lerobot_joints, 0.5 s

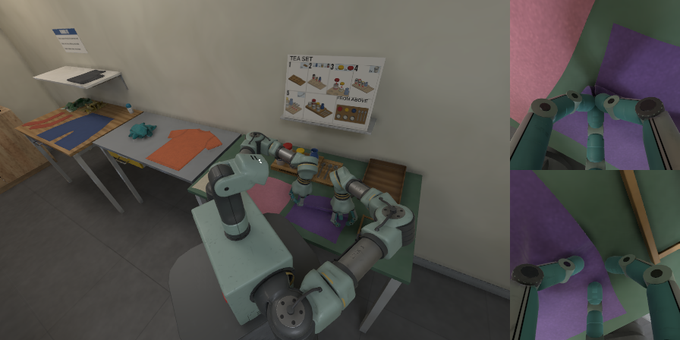R joints 93 -3 -107 79 -117 100 -12, 486 52 18, 2 -16 -99, -46 -88 14, 28, tips 0 -23 147, 18 11 146, -19 11 146. L joints 82 49 -90 121 -132 117 36, 385 240 28, -13 10 -99, 99 5 -13, 0, tips 0 8 143, 6 -4 142, -4 -1 139. Torso joints 271. Base. Camera -35 -350 892, 27 70 -66, 88 -46 -13
{"right_j1.pos": 93.1, "right_j2.pos": -2.7, "right_j3.pos": -106.7, "right_j4.pos": 79.4, "right_j5.pos": -117.4, "right_j6.pos": 99.8, "right_j7.pos": -12.3, "right_grip.pos": 20, "right_thumb_x.pos": 0.0, "right_thumb_y.pos": -22.7, "right_thumb_z.pos": 146.5, "right_index_x.pos": 18.5, "right_index_y.pos": 10.8, "right_index_z.pos": 146.1, "right_middle_x.pos": -19.1, "right_middle_y.pos": 10.8, "right_middle_z.pos": 146.1, "left_j1.pos": 82.3, "left_j2.pos": 48.7, "left_j3.pos": -90.3, "left_j4.pos": 121.4, "left_j5.pos": -131.6, "left_j6.pos": 117.1, "left_j7.pos": 36.1, "left_grip.pos": 0, "left_thumb_x.pos": 0.0, "left_thumb_y.pos": 7.9, "left_thumb_z.pos": 142.5, "left_index_x.pos": 5.8, "left_index_y.pos": -4.0, "left_index_z.pos": 141.7, "left_middle_x.pos": -3.8, "left_middle_y.pos": -1.1, "left_middle_z.pos": 139.5, "t1.pos": 271.1, "forward.pos": 0.0, "left.pos": 0.0, "turn_left.pos": 0.0}

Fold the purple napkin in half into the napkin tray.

{"right_j1.pos": 92.9, "right_j2.pos": -2.2, "right_j3.pos": -106.9, "right_j4.pos": 81.7, "right_j5.pos": -117.5, "right_j6.pos": 99.9, "right_j7.pos": -10.8, "right_grip.pos": 10, "right_thumb_x.pos": 0.0, "right_thumb_y.pos": 10.0, "right_thumb_z.pos": 127.5, "right_index_x.pos": -18.2, "right_index_y.pos": -10.2, "right_index_z.pos": 118.2, "right_middle_x.pos": 17.8, "right_middle_y.pos": -10.2, "right_middle_z.pos": 118.2, "left_j1.pos": 82.2, "left_j2.pos": 48.5, "left_j3.pos": -90.1, "left_j4.pos": 122.3, "left_j5.pos": -131.6, "left_j6.pos": 117.4, "left_j7.pos": 37.0, "left_grip.pos": 17, "left_thumb_x.pos": 0.0, "left_thumb_y.pos": -13.9, "left_thumb_z.pos": 127.2, "left_index_x.pos": -21.1, "left_index_y.pos": 11.9, "left_index_z.pos": 117.3, "left_middle_x.pos": 19.2, "left_middle_y.pos": 10.9, "left_middle_z.pos": 119.2, "t1.pos": 271.0, "forward.pos": -0.1, "left.pos": -0.1, "turn_left.pos": 0.0}
